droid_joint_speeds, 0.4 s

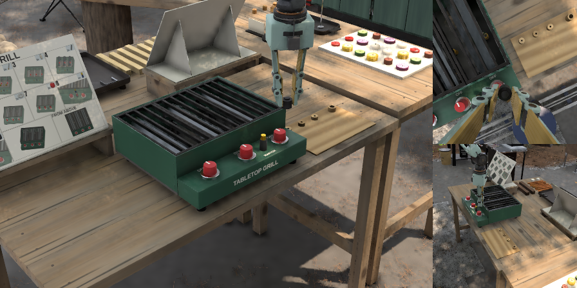R joints -3 29 112 -2 38 -142, 715 33 224, 0 -2 -100, -55 -83 1, 29. Torso joints 148. Base. Camera -402 1243 1043, 66 -55 -51, -65 -76 -2

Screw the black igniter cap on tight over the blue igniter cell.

[-0.26, 0.07, -0.01, 0.01, -0.05, -0.22, 1.00, 0.000, 0.000, 0.000, 0.000]
